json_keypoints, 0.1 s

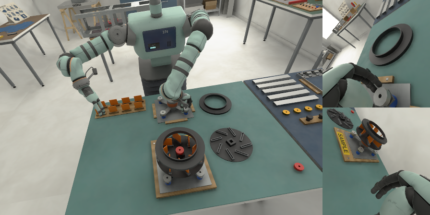R 529 -334 172, 0 0 -100, 87 49 0, 42, tips 13 12 104, 20 66 105, 6 67 105. L 475 60 43, 0 1 -100, 69 -72 0, 36, tips 13 -15 105, 20 -63 105, 6 -64 105. Base. Camera 1098 -89 644, -74 3 -67, 13 99 -10
{"right": {"points": [529.5, -333.8, 292.0, 502.6, -348.7, 172.0, 556.3, -318.7, 172.0], "thumb": [12.6, 12.3, 104.4], "index": [20.1, 66.2, 105.4], "middle": [5.6, 66.6, 105.4]}, "left": {"points": [474.7, 59.7, 163.2, 494.1, 40.1, 43.1, 455.1, 80.6, 43.3], "thumb": [13.2, -14.7, 104.7], "index": [20.0, -63.4, 105.2], "middle": [5.6, -63.6, 105.1]}, "base": [0.0, 0.0, 0.000]}

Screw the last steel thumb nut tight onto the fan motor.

{"right": {"points": [529.4, -333.8, 292.0, 502.5, -348.8, 172.0, 556.1, -318.8, 172.0], "thumb": [12.8, 12.4, 104.4], "index": [19.8, 66.5, 105.4], "middle": [5.5, 66.4, 105.3]}, "left": {"points": [475.9, 60.8, 163.7, 502.1, 51.9, 43.5, 448.5, 70.8, 43.9], "thumb": [13.3, -13.9, 104.7], "index": [20.0, -63.5, 105.1], "middle": [5.6, -63.7, 105.0]}}
